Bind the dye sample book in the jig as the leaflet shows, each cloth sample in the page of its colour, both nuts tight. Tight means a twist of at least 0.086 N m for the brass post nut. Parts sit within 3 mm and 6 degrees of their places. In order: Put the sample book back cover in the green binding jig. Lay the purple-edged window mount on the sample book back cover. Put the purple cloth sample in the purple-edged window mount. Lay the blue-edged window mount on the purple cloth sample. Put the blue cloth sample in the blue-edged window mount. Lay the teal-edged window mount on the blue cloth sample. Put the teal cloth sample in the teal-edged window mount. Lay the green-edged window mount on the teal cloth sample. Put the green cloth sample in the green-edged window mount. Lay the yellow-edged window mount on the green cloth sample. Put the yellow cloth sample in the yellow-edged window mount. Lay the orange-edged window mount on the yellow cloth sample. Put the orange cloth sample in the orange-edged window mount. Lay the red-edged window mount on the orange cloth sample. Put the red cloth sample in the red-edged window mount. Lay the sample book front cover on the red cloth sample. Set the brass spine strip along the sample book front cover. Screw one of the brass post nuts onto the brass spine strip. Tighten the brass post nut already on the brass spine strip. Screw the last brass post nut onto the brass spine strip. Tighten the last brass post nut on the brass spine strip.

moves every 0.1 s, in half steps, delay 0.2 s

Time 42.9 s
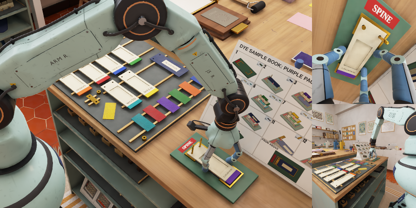C545 R549717410500600500570500572067t500444647i529517647m470517647e491590404

Rt500493501i512507501m488507501
Rt500495501i511506500m489507500
Rt500495500i509505499m492505499
Rt500493500
Rt500493499
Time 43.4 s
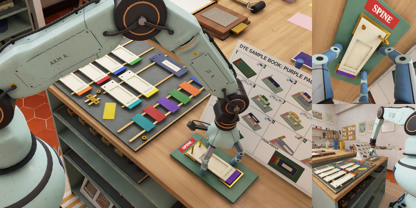C545 R549717410500600500570500572097t500433648i544525648m455526648e491590404

Rt500494500
Rt500494499
Rt500494499
hold
hold
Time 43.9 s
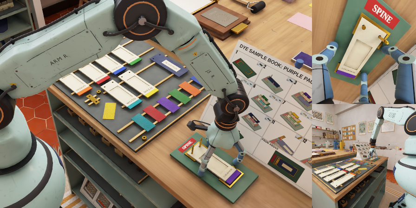C545 R549717410500600500570500572110t500423647i548528647m452528647e491590404

R491502509
R481502517t500501500
R477500519
R479498515
R489500508
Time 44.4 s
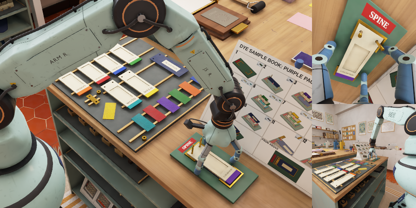C545 R547717412500600500570500572111t500421646i548528647m451528647e490589405

hold
hold
R500500500
Rt500508501
Rt500509502
Rt500509501
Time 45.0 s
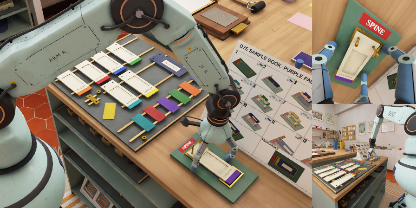C545 R545717414500600500570500572111t500421646i548528647m451528647e489588406

Rt500508500
Rt500507500
Rt500507500
Rt500508499
Rt500507499
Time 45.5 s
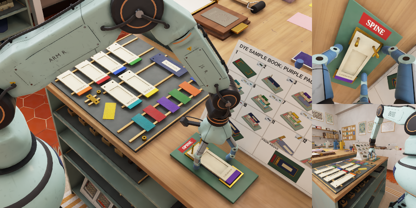C545 R545717414500600500570500572101t500436648i548528647m451528647e489588406

hold
hold
hold
R502500502
R505500505
R503500505
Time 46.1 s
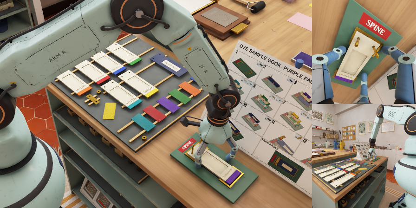C545 R545717414500600500570500572096t500444647i548528647m451528647e489588406

hold
hold
Rt500491500
Rt500493501
Rt500494501
Rt500494500
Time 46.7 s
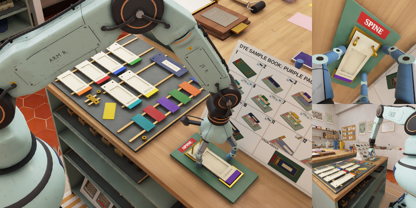C545 R545717414500600500570500572097t500442647i548528647m451528647e489588407

Rt500493500
Rt500493500
Rt500494500
Rt500494499
Rt500493499
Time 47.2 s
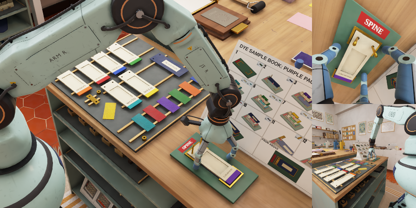C545 R545717414500600500570500572106t500429648i548528647m451528647e489588407

Rt500494499
hold
hold
R500486500t500510501i495497500m505497500
R500470500t500521500i490494500m510494500
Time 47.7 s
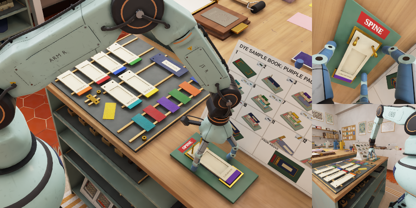C545 R545717414500600500570500572112t500420646i548528647m451528647e489588407

R500452500i490494500m510494500
R498444502t500514499i490494500m510494500
R491448509t500510500i489494500m510494500
R481460519t500510500i490494500m510494500
R464474535t500510500i495497500m505497500
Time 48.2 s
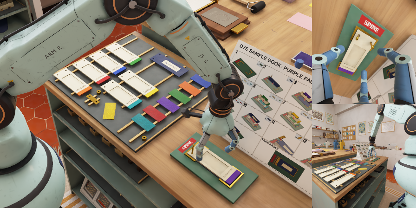C545 R545708415500600500570500572081t500441647i538522647m462522647e485582406

R446484550t500511500i496498500m504498500
R434492561t500512500
R429496568t500512500m502499500
R432500572t500501499i497498499m503498499
R437504577t500503499i493496498m507496498
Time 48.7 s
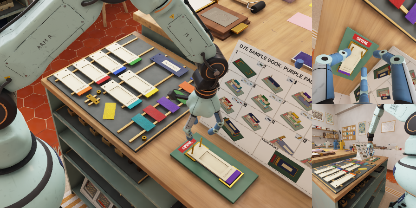C545 R533701426500600500570500572055t500459647i528516647m471517647e477574411

R449506579t500502500i499499500m502499500
R465508582t500507500i496498499m504498499
R478512588t500509498i494496497m507496497
R487514595t500502501i504502501m496502501
R492520590t500499501
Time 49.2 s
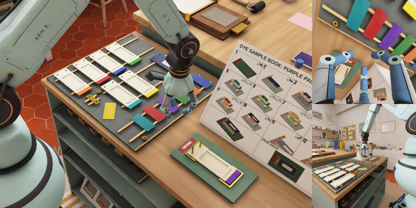C545 R518702447500600499570500572044t500466646i524514646m476514646e469572422

R496526576
R498528552
R500528528
R500518512
hold
